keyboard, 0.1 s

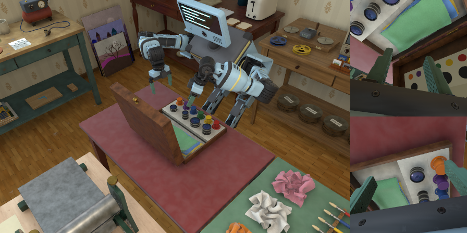R -115 969 1318, 8 99 -10, 76 1 65, 110. L 35 882 1081, -36 93 1, -16 -5 -99, 50. Base. Camera 1126, -3 67 74, 100 4 0

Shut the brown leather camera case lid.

R> a7 f1 w8 k1 l1 L> a6 r8 s1 i1 q3 j2
